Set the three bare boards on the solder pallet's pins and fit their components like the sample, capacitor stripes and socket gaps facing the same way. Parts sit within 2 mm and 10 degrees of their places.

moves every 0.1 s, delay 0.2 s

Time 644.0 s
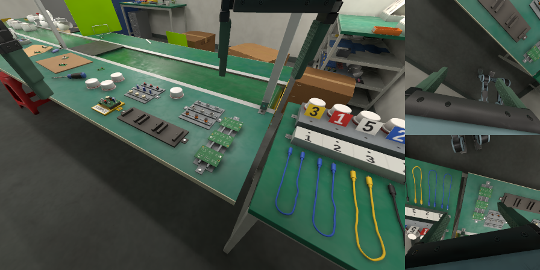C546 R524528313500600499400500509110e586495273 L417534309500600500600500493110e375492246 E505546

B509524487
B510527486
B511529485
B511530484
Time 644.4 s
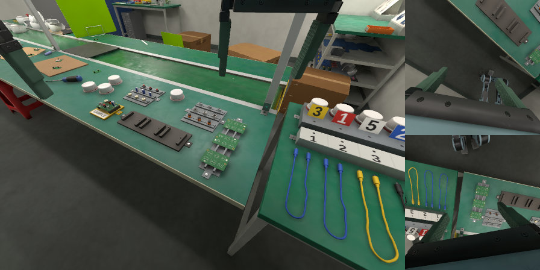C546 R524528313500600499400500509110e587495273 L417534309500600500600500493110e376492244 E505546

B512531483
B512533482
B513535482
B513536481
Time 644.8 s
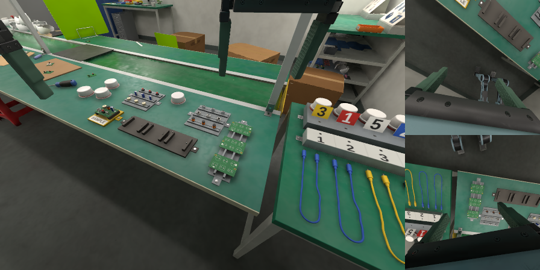C546 R524528313500600499400500509110e586495273 L417534309500600500600500493110e375492246 E505546

B514537480
B514538480
B514538480
B515539479
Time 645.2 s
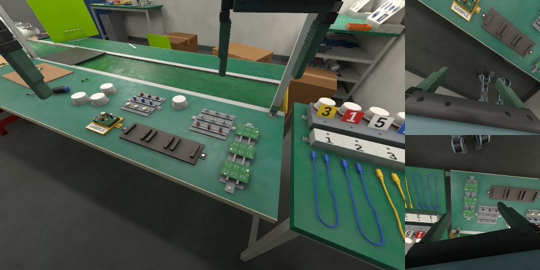C546 R524528313500600499400500509110e586495273 L417534309500600500600500493110e375492246 E505546

B515540478
B515541478
B515540479
B515540479
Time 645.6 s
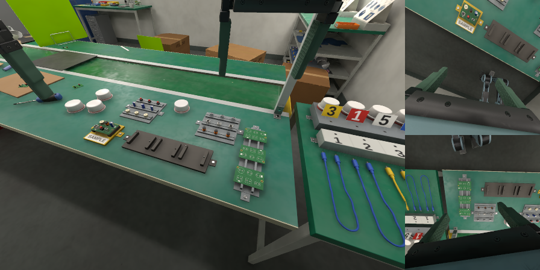C546 R524528313500600499400500509110e587495273 L418534309500600500600500493110e375492246 E505546

B515540479
B515540479
B515539479
B514538479
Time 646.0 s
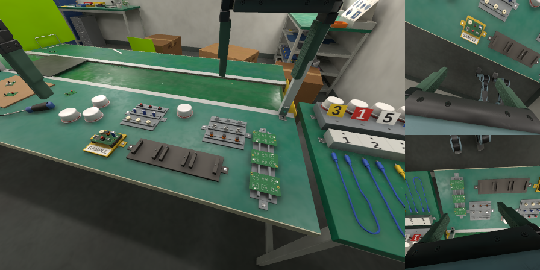C546 R524528313500600499400500509110e587495273 L418534309500600500600500493110e375492246 E505546

B514537480
B513536481
B513535482
B513534482
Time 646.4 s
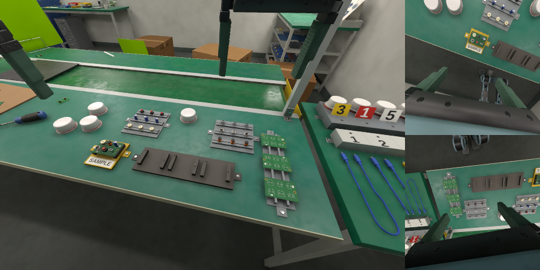C546 R524528313500600499400500509110e587495273 L418534309500600500600500493110e375492246 E505546

B512532483
B511530484
B511529485
B510527485
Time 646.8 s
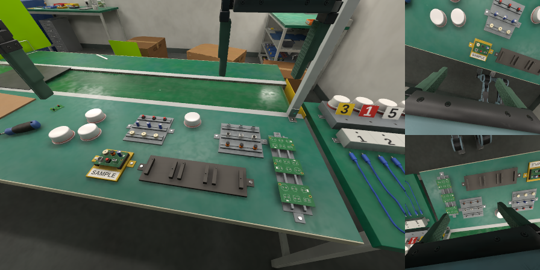C546 R524528313500600499400500509110e588495273 L418534309501600500600499493110e377492244 E505546

B509525486
B508523488
B508521489
B507518490
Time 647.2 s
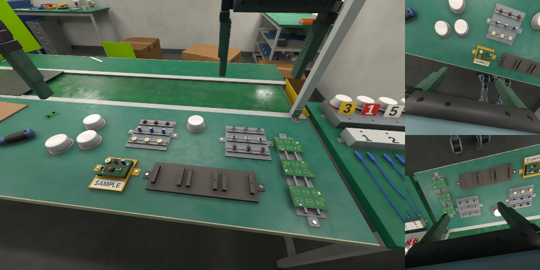C546 R524528313500600499400500509110e587495273 L418534309500600500600499493110e375492246 E505546

B506516492
B505514493
B504511494
B503508495
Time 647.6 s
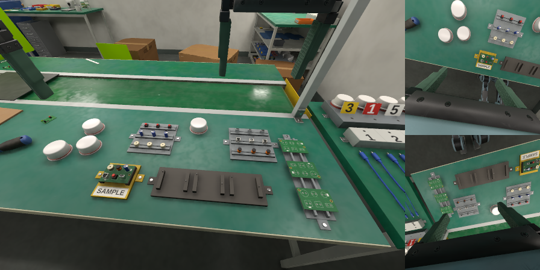C546 R524528313500600499400500509110e587495273 L418534309500600500600500493110e376492245 E505546

B502506497
hold
B500501499
hold
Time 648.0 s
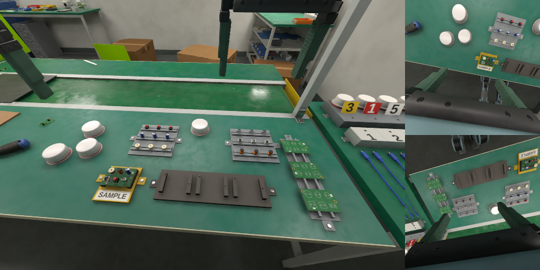C546 R524528313500600499400500509110e587495273 L418534309501600500600499493110e375492246 E505546

hold
hold
hold
E494510
E485527
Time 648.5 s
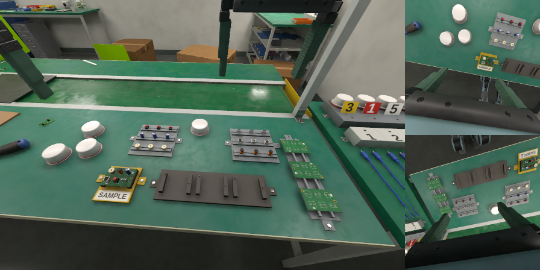C546 R524528313500600499400500509110e587495273 L418534309500600500600499493110e375492246 E505546

E479539
E482533
hold
hold
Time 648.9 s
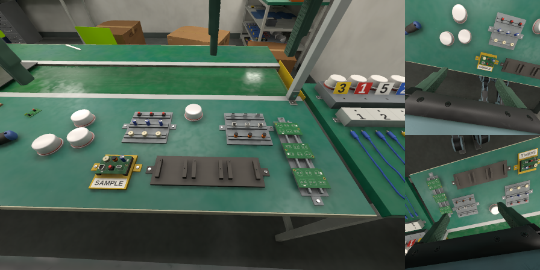C553 R519526316500600499400500502110e583493280 L412532305500600500600500499110e374489239 E501553

hold
hold
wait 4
L498500499
L495500499501500499500
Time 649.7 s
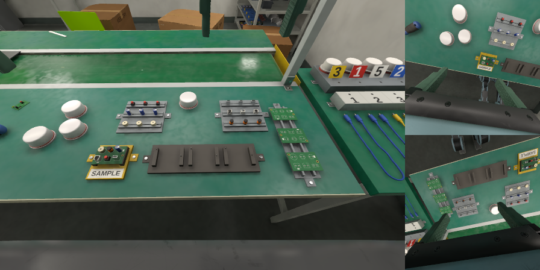C555 R517525316500600499400500500110e583492282 L411531304500600500600500501110e374489237 E500554

L492500498e496502493
L490500497502500499500e495502490
L488500496502500498500e493504488
L486501495502500498500e492506486
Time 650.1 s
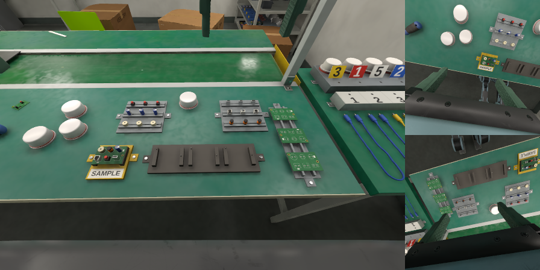C555 R517525316500600499400500500110e583492282 L408531303502600502600498501110e373490234 E500554

L484501495503501497500e491508485
L483502494504501497500e489511483
L482504493504502496500e489512482
L482506493503502496500e489514482
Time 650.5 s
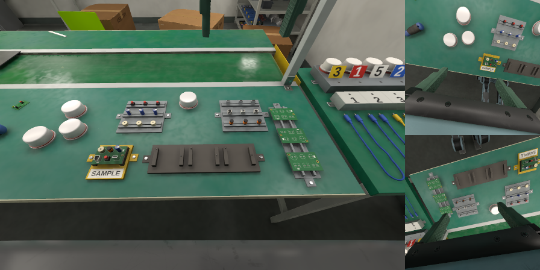C555 R517525316500600499400500500110e583492282 L403532301506600505600494500110e370492230 E500554

L483507493504503495500e488517483
L484509494504504495500e487520483
L486511494505505494500e488521484
L489514495505505494500e489523486
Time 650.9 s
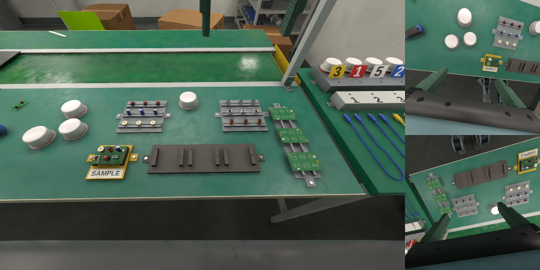C555 R517525316500600499400500500110e583492282 L395535298513599511599487495110e365498222 E500554

L493515496505507494500e489526488
L496516498506508493500e490528492
L500517500506509493500e490531494
L505518502507511493500e492530498
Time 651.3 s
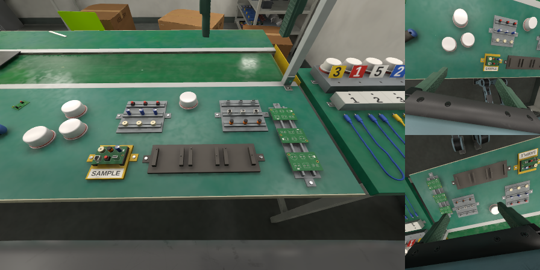C555 R517525316500600499400500500110e583492282 L391541296523596517597479485110e360509216 E500554

L510517505507513494500e493530502
L515517507507514494500e494532507
L519516509507515494500e496530512
L522516510508516495500e497529515
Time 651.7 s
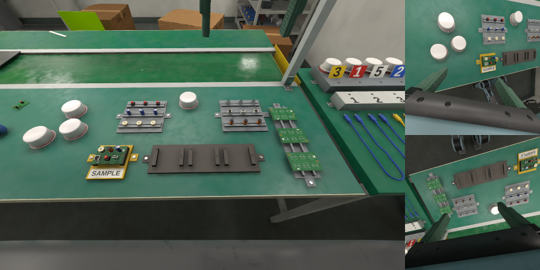C555 R517525316500600499400500500110e583493282 L394548298536591521590472466110e356522215 E500554

L525516511507516496500e499530518
L528517512505516497500e501529527
L529521513502517499500e504526532
L531523514501518502500e508522539
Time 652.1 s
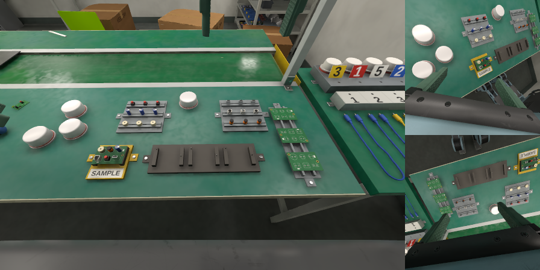C555 R517525317500600499400500500110e583493282 L404555302548585521577471443110e355536221 E500554

L533522513500518504500e511519541
L534518512501518505500e514514542
L534515512501519507500e516508542
L534512511501519509500e518502542
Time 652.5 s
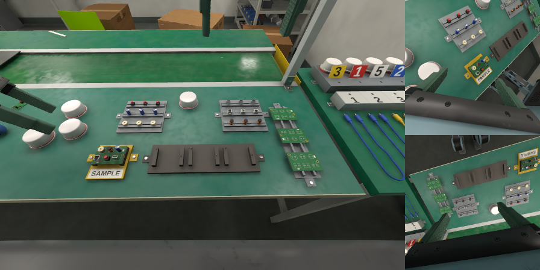C555 R517525316500600499400500500110e583492282 L420565308548587507557475422110e359547241 E500554

L533509510502518509500e519497539
L530507508503517510500e519494535
L527505507503516511500e520491533
L524503506503515511500e520488530
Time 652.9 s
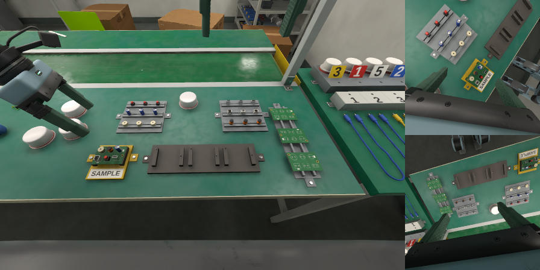C555 R517525316500600499400500500110e582492282 L432569312538592498539482410110e365547255 E500554

L521501506503514511500e519486526
L518500505503513511500e520486524
L515500505503511511500e518486520
L512500504503510510500e515487516
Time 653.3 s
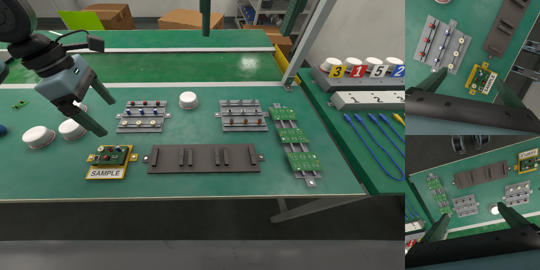C555 R517525316500600499400500500110e583492282 L443570315519598496518492402110e376541270 E500554

L510499504503508509500e513487513
L508498503503507507500e511489510
L506498502502505506500e508491507
L504499501501504505500e506493505
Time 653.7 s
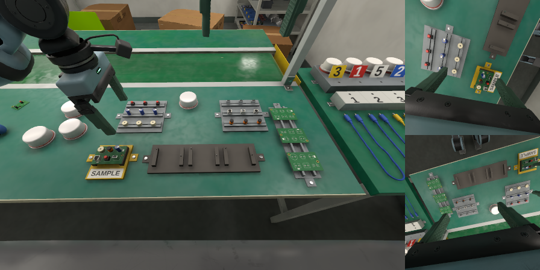C555 R517525316500600499400500500110e582492282 L448570317505600499505498400110e382535276 E500554

L502499501501502503500
L501499501501501501500
hold
hold
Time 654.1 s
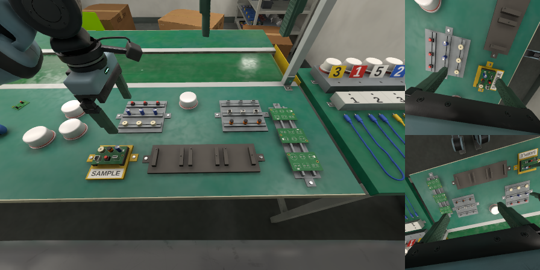C555 R517525316500600499400500500110e583492282 L449569317500600500502500400110e384533278 E500554

R510511497500507500464
R520523493500515500500
R529533491500523500500
R533538490500527500500
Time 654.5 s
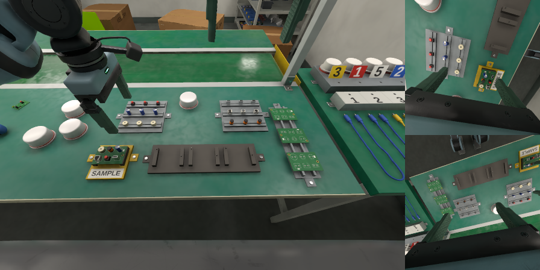C555 R521530315500600499401500511089e588494282 L449569317500600500502500400110e384533278 E500554

R535541489500529500500
R535541488500529500500e541524490
R535541488500530500500e537524489
R535541489500530500500e535521485
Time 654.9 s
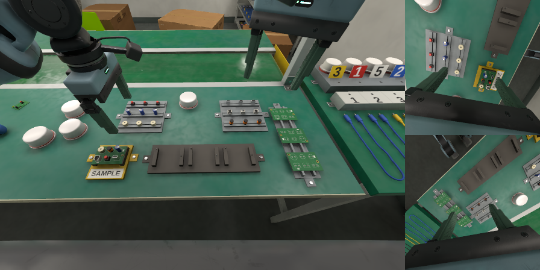C555 R536547310500600500414500551074e605502278 L449569317500600500502500400110e384533278 E500554

R534541489500529500500e533518482
R535541489500529501500 L500500500
R535540489500529500500
R535541488500530500500
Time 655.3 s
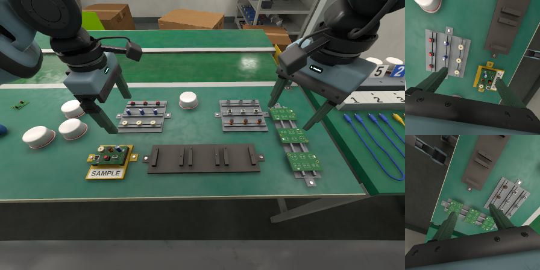C555 R551565305500600500443500582074e620511270 L449569317500600500502500400110e384533278 E500554

R534538488500530500500
R533533489500528500500e523517475
R528531491500522500500
R520528494500515500500
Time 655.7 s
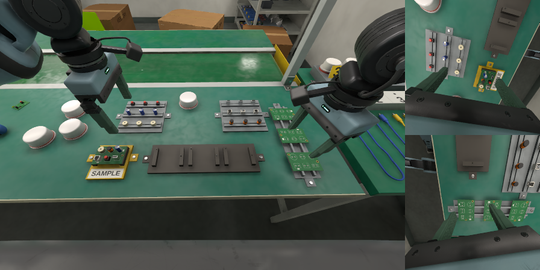C555 R566581300500600500484500599074e632520260 L449569317500600500502500400110e384533278 E500554

R511517497500508500500
R503505499
hold
hold
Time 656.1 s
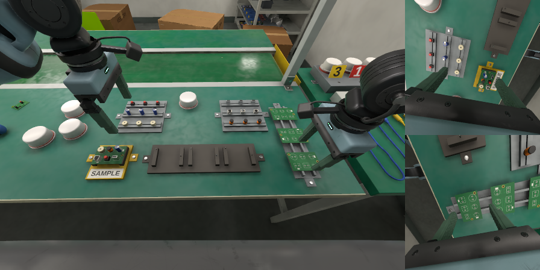C555 R571589298500600500499500600074e635524256 L449569317500600500502500400110e384533278 E500554

R501500497
R502502494
R501506495
R500511498
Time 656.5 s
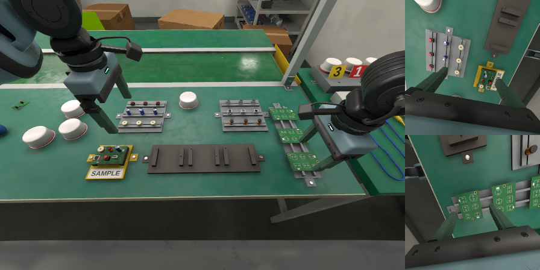C555 R572589297500600500498500600074e636525255 L449569317500600500502500400110e384533278 E500554

R500515500
R500515500
R500512500
R500509500
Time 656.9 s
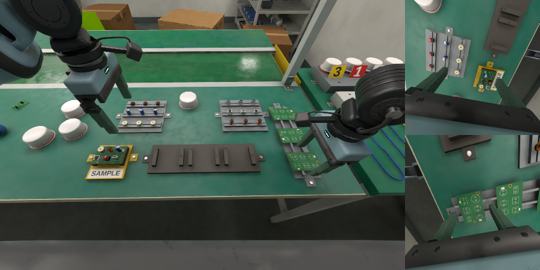C555 R572595296500600500498500600074e636527255 L449569317500600500502500400110e384533278 E500554

R500505500
hold
hold
R500500500500500500477
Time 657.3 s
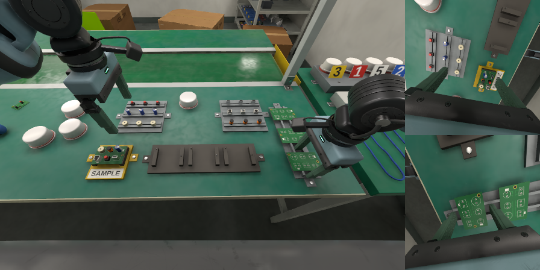C555 R572597296500600500498500600074e636528256 L449569317500600500502500400110e384533278 E500554

hold
hold
hold
R500499500 L500500501500500500460
R500491500 L498501505500500500460
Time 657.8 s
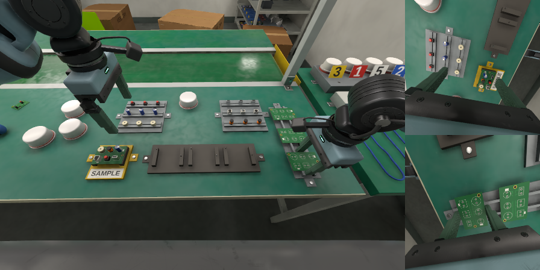C555 R572597296500600500498500600056e636528256 L449569317500600500502500400110e384533278 E500554

R498483500500500500495e498491500 L497501509500500500460
R488477500e493484507 L495501513500500500460
R476475501e485483518 L494502516500500500460
R461483502e476483530 L494503517500500500460
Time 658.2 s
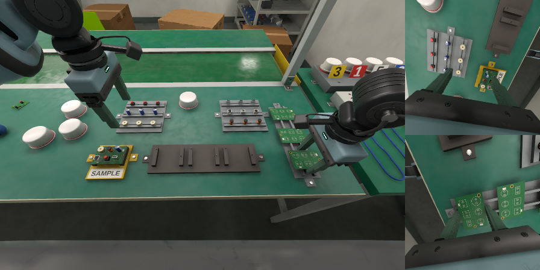C555 R572594296500600500498500600056e636526255 L448570319500600500502500400080e385533279 E500554

R450493502 L494502517500500500472
R445497502500500500500 L494501517
R444498502 L494501516
R444499502e454490536 L495502516
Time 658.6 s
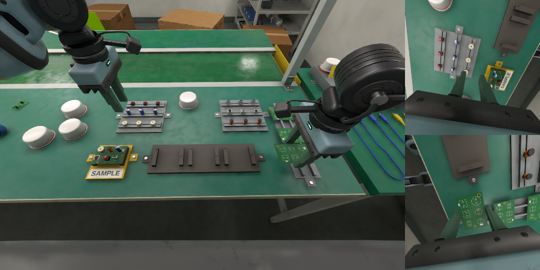C555 R556586297500600500498500600056e626519267 L446570326500600500502500400023e386533280 E500554

R444499503e449492533 L495502517
R444499503e449495529 L494502517
R444501502e448497525 L494502516
R445501502e447497520 L494502516
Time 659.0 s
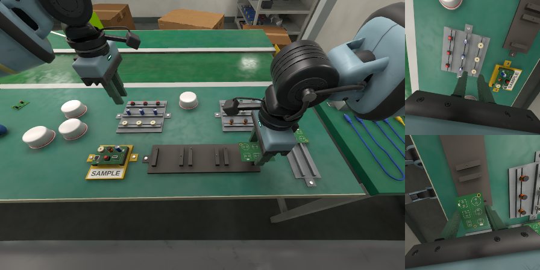C555 R529586298501600500498500600056e600515286 L443571335500600500502500400023e389534282 E500554

R445501502499500500500e446500517 L494501517500500501500
R445501502e447502513 L494501517
R445502502 L495501516
R444504502 L495502516
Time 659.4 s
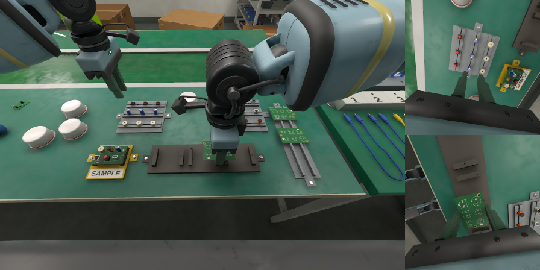C555 R505586299501600499499501600056e577515294 L441572342500600499501499400023e392534284 E500554

R446506502 L494501517
R458512502 L494502517
R473516502 L495502516
R488513502 L496501513
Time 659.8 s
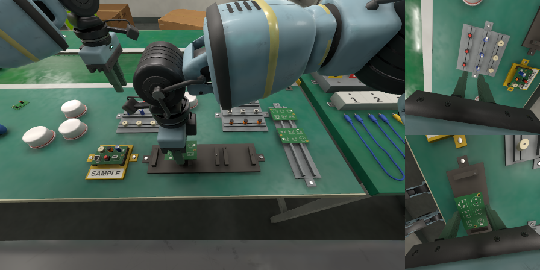C555 R482588300501600499498501600056e555518295 L438572349500600499502499400023e396533287 E500554

R497507501 L497501510
L497500506
R501501500 L499500502
hold
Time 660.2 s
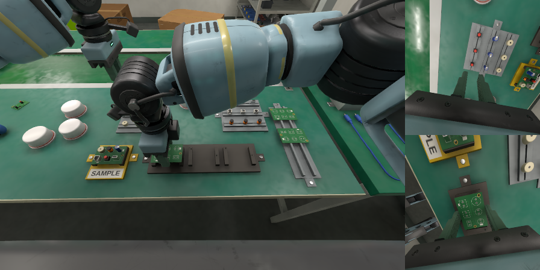C555 R477593300501600499498501600056e552521295 L436573354500600499502499400023e399533288 E500554

hold
R500502499
R499504499
R499505499
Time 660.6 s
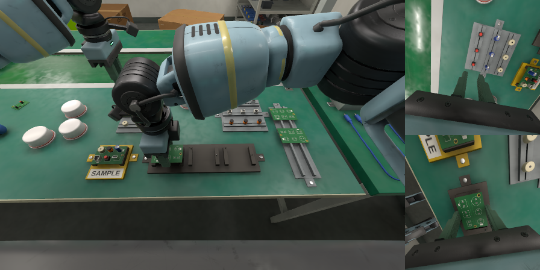C555 R477593300501600499498501600056e552521296 L436573354500600500502500400023e399533288 E500554

R500504500
R500504500
R500504500
R500503500
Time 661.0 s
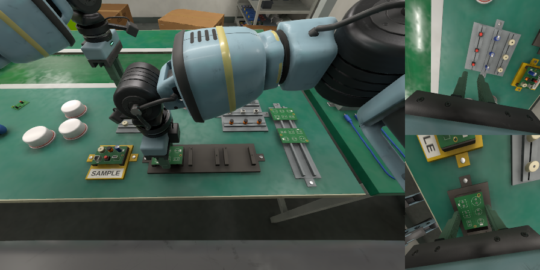C555 R477595300501600499498501600056e551522296 L436573354500600500502500400023e399533288 E500554

hold
hold
R500501500500500500512
hold
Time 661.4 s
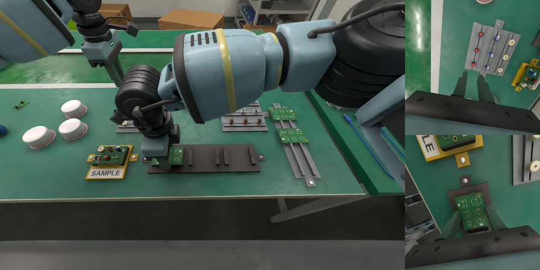C555 R477596300500600500498500600056e551522296 L436573354500600500502500400023e399533288 E500554

R500501500
hold
R500494500
R500482500
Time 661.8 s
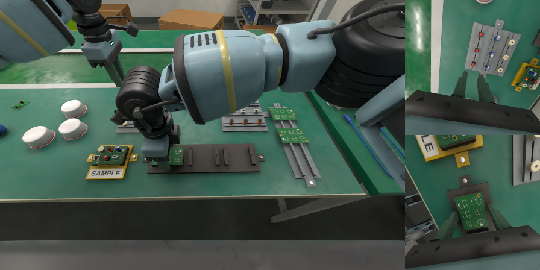C555 R477596300500600500498500600068e551523296 L436573354500600500502500400023e399533288 E500554

R506477501500506500500e507483497
R517482503499517500500 Le500497500
R530488506499529500506
R541493508500539500500
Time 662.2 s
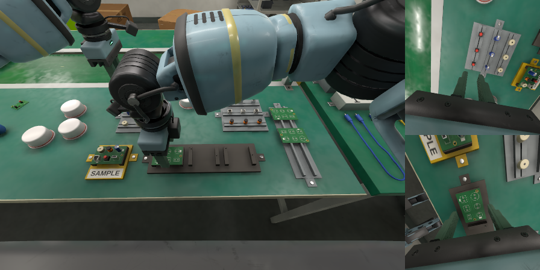C555 R479589300500600499505501600068e553518295 L436572354500600499502499400023e399533288 E500554

R548498509499545500500
R548498510499547500500
R549499509500547499500
R548498509500546499500
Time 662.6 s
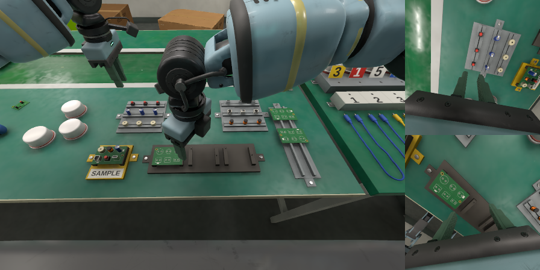C555 R496587304500600498560502580074e568513294 L436573354500600500502500400023e399533288 E500554

R549499510500546499500e542490486
R549499510500547500500e538490484
R548500509499547500500e537493483
R548500509499546499500e540502483
